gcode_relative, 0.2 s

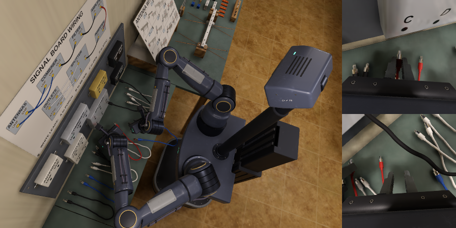R 453 7 865, 55 -22 -81, -55 -83 -14, 24. L 561 105 857, 49 -33 -80, -40 -91 12, 12. Base. Camera 286 410 1985, 0 -43 -91, -94 -31 15

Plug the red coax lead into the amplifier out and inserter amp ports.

T1 G91 G1 X26.5 Y18.2 Z0.7 A-2.8 B2.2 C-2.2 S23.6
T2 G91 G1 X8.5 Y26.5 Z2.6 A-4.0 B1.9 C4.4 S0.3
